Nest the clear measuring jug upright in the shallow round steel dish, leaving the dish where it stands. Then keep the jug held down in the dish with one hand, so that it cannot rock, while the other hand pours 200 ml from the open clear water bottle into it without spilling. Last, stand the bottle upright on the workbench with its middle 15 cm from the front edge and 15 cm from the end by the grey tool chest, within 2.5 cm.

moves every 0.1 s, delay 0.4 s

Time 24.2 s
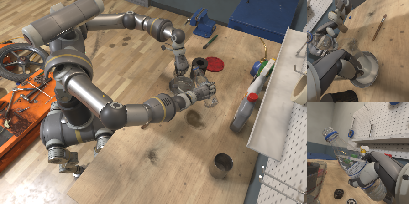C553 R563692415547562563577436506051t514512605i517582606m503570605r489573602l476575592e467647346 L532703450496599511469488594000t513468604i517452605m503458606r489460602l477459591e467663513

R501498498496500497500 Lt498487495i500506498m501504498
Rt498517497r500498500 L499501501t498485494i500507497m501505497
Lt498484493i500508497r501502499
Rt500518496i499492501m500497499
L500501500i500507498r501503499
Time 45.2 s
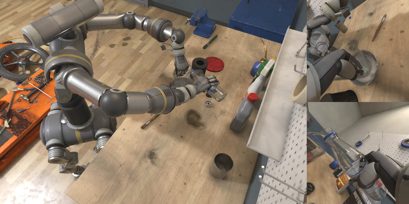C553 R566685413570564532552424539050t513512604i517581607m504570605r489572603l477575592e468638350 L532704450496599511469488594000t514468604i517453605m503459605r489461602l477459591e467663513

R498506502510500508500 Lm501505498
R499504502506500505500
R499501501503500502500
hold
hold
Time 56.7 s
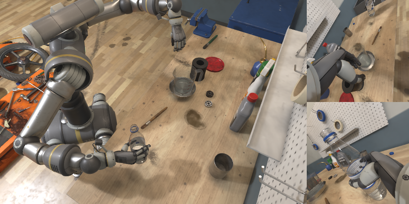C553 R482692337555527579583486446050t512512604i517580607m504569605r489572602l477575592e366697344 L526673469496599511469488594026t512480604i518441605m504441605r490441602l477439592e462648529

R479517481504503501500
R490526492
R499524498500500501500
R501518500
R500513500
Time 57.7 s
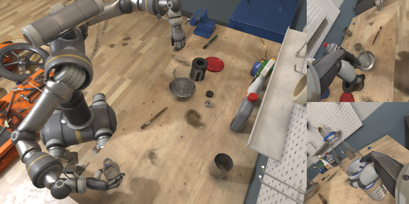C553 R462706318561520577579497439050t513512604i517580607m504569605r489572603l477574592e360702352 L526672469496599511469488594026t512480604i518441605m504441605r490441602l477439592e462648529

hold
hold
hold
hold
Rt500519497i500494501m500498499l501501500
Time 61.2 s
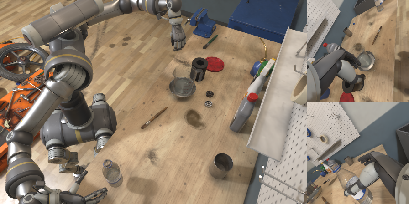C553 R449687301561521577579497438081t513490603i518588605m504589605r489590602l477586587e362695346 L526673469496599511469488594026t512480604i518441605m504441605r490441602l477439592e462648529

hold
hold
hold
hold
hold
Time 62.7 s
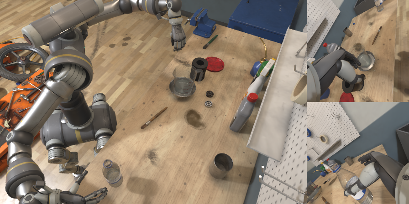C553 R449687301561521577579497438081t513490603i518588605m504589605r489590602l477587586e362695346 L526673469496599511469488594026t512480604i518441605m504441605r490441602l477439592e462648529

hold
hold
hold
hold
hold
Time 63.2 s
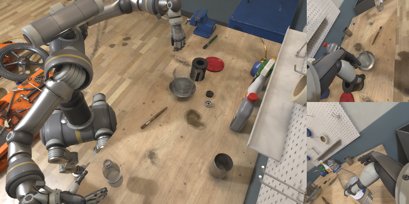C553 R449687301561521577579497438081t513490603i518588605m504589605r489590602l477587586e362695346 L526673469496599511469488594026t512480604i518441605m504441605r490441602l477439592e462648529

hold
hold
hold
hold
hold
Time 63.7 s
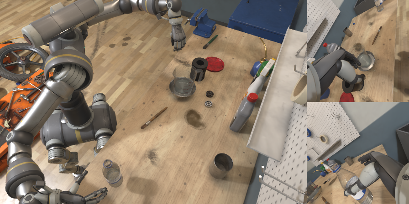C553 R449687301561521577579497438081t513490603i518588605m504589605r489590602l477587586e362695346 L526673469496599511469488594026t512480604i518441605m504441605r490441602l477439592e462648529

hold
hold
hold
hold
hold
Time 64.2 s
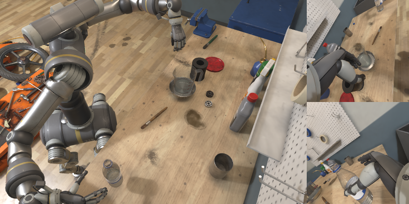C553 R449687301561521577579497438081t513490603i518588605m504589605r489590602l477587586e362695346 L526673469496599511469488594026t512480604i518441605m504441605r490441602l477439592e462648529

hold
hold
hold
hold
hold
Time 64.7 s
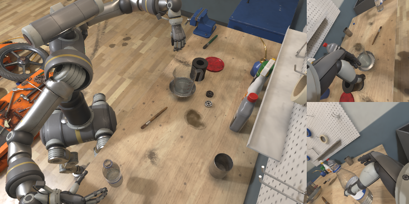C553 R449687301561521577579497438081t513490603i518588605m504589605r489590602l477587586e362695346 L526673469496599511469488594026t512480604i518441605m504441605r490441602l477439592e462648529

hold
hold
hold
hold
hold
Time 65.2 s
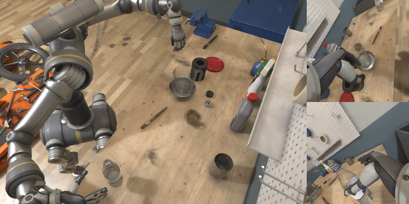C553 R449687301561521577579497438081t513490603i518588605m504589605r489590602l477587586e362695346 L526673469496599511469488594026t512480604i518441605m504441605r490441602l477439592e462648529

hold
hold
hold
hold
hold
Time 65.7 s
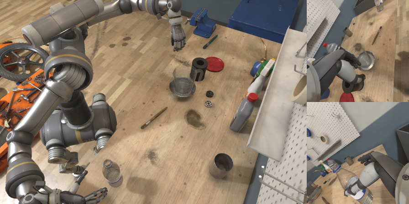C553 R449687301561521577579497438081t513490603i518588605m504589605r489590602l477587586e362695346 L526673469496599511469488594026t512480604i518441605m504441605r490441602l477439592e462648529

hold
hold
hold
hold
hold
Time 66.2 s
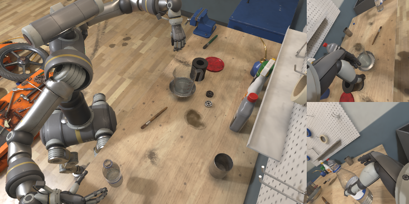C553 R449687301561521577579497438081t513490603i518588605m504589605r489590602l477587586e362695346 L526673469496599511469488594026t512480604i518441605m504441605r490441602l477439592e462648529

hold
hold
hold
hold
hold
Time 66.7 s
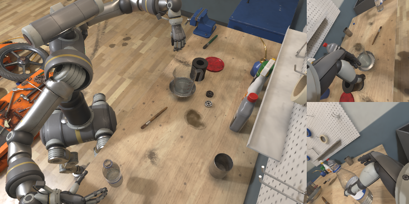C553 R449687301561521577579497438081t513490603i518588605m504589605r489590602l477587586e362695346 L526673469496599511469488594026t512480604i518441605m504441605r490441602l477439592e462648529

hold
hold
hold
hold
hold
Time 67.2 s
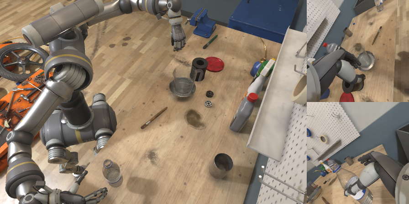C553 R449687301561521577579497438081t513490603i518588605m504589605r489590602l477587586e362695346 L526673469496599511469488594026t512480604i518441605m504441605r490441602l477439592e462648529

hold
hold
hold
hold
hold
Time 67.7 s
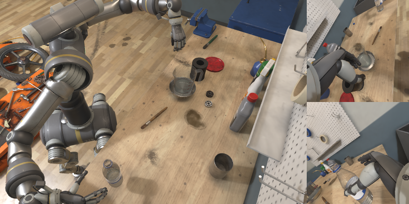C553 R449687301561521577579497438081t513490603i518588605m504589605r489590602l477587586e362695346 L526673469496599511469488594026t512480604i518441605m504441605r490441602l477439592e462648529

hold
hold
hold
hold
hold
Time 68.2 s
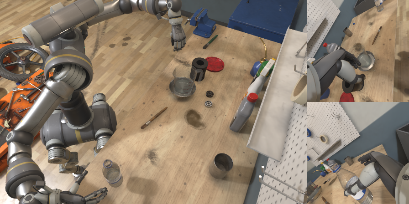C553 R449687301561521577579497438081t513490603i518588605m504589605r489590602l477587586e362695346 L526673469496599511469488594026t512480604i518441605m504441605r490441602l477439592e462648529

hold
hold
hold
hold
hold
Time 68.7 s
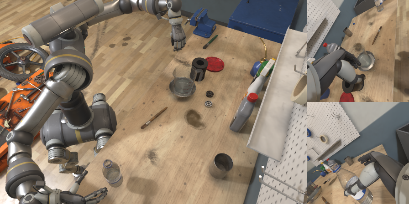C553 R449687301561521577579497438081t513490603i518588605m504589605r489590602l477587586e362695346 L526673469496599511469488594026t512480604i518441605m504441605r490441602l477439592e462648529

done
